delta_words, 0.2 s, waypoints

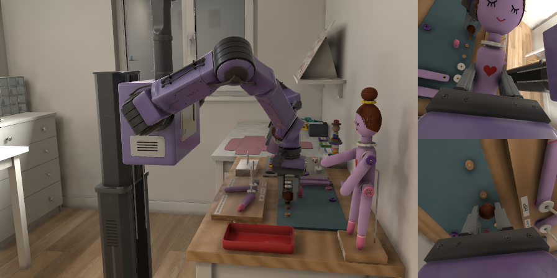R 236 396 1142, 0 100 3, -92 -1 38, 33. L 232 278 1347, -37 64 -67, -92 -36 16, 51. Base. Camera 438, 0 19 98, 100 2 0

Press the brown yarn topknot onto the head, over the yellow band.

R right 4 up 57 away 6 tipaway 12 cw 7 tipleft 2 close 33 L near 1 close 10 B500500500
